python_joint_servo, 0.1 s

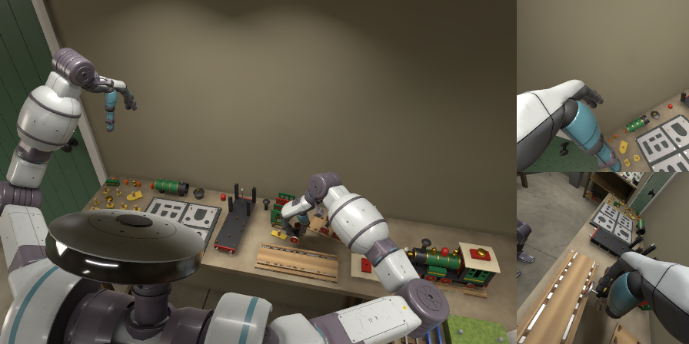R joints 88 56 -59 103 93 -80 -41, 676 -250 90, -2 -19 -98, 12 97 -19, 9, tips 21 44 152, 34 73 154, 9 74 154. L joints 105 52 -30 99 64 -109 27, 728 393 475, 0 0 -100, -100 0 0, 119, tips 22 14 152, 33 -129 154, 9 -130 154. Torso joints 441. Base. Camera -212 -284 1115, 75 15 -64, 21 -98 1
right.servo_j([1.533, 0.970, -1.026, 1.799, 1.616, -1.392, -0.718])
right.gripper.move(0.009)
right.move_thumb(0.021, 0.044, 0.152)
right.move_index(0.034, 0.073, 0.154)
right.move_middle(0.009, 0.074, 0.154)
left.servo_j([1.826, 0.912, -0.527, 1.727, 1.114, -1.904, 0.473])
left.gripper.move(0.119)
left.move_thumb(0.022, 0.014, 0.152)
left.move_index(0.033, -0.129, 0.154)
left.move_middle(0.009, -0.130, 0.154)
torso.move(0.441)
base.move(0.000, 0.000, 0.000)

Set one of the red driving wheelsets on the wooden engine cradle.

right.servo_j([1.508, 0.968, -1.036, 1.924, 1.620, -1.387, -0.669])
right.gripper.move(0.000)
right.move_thumb(0.023, 0.053, 0.149)
right.move_index(0.033, 0.068, 0.153)
right.move_middle(0.008, 0.069, 0.152)
left.servo_j([1.824, 0.912, -0.529, 1.727, 1.113, -1.902, 0.473])
left.move_index(0.033, -0.130, 0.154)
torso.move(0.442)
